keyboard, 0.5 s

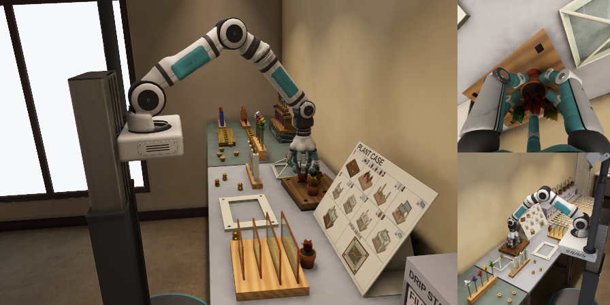R 278 523 1333, 0 100 0, 99 0 16, 41, tips 0 -28 146, 27 -8 146, 17 23 146, -17 23 146, -27 -8 146. Base. Camera 1430, -1 31 95, 100 5 0

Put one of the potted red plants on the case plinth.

> a1 f18 w1 x15
